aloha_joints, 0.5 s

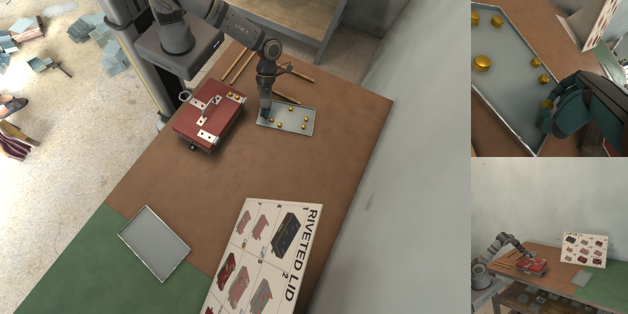R joints 42 43 50 100 -83 63 112, 537 -112 0, 1 -2 -100, 42 -91 2, 4, tips 15 27 90, 16 50 91, 5 36 59. Torso joints 501. Base. Camera 677 -536 702, -19 29 -94, 86 52 -1
[0.730, 0.753, 0.877, 1.750, -1.448, 1.104, 1.957, 0.05, 0.015, 0.027, 0.090, 0.016, 0.050, 0.091, 0.005, 0.036, 0.059, 0.501, 0.000, 0.000, 0.000]

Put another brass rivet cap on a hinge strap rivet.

[0.779, 0.670, 0.931, 1.725, -1.347, 1.147, 1.867, 0.00, 0.015, 0.029, 0.089, 0.015, 0.047, 0.091, 0.006, 0.036, 0.055, 0.501, 0.000, 0.000, 0.000]
